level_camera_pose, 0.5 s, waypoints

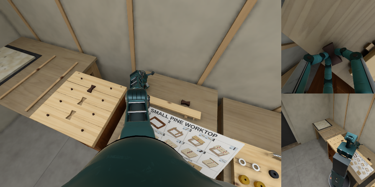R 20 752 614, 14 98 15, -21 18 -96, 12, tips 0 -8 152, 24 14 152, -6 4 152. Base. Camera 777, 0 82 58, 100 0 0
R505688403514598515479518404012t500500500i500500500m500500500 B500500500

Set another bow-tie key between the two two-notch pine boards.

R505685405514598515479518404000t500508496i488492495m510494494
